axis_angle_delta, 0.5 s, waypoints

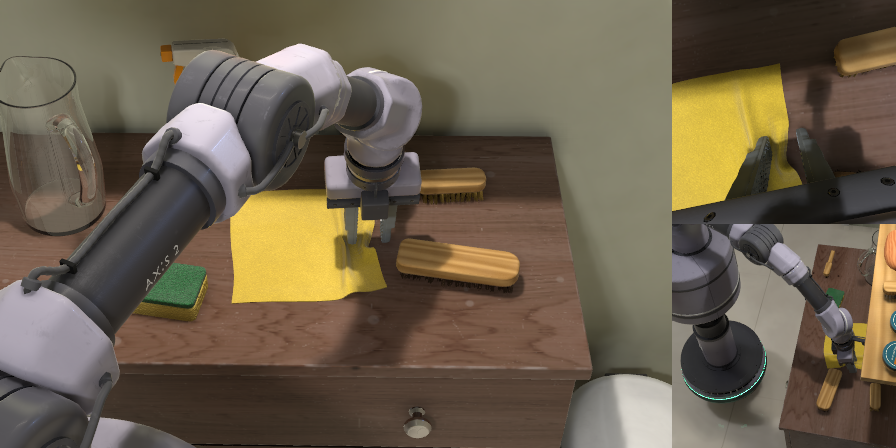R 280 -619 16, 20 -16 -97, -64 -77 0, 31. Camera -432 114 1028, 52 -49 -70, -69 -72 -1

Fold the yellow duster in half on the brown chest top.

position: -0.5 -0.9 -0.1; rotation: -0.22 0.95 0.20 0.1
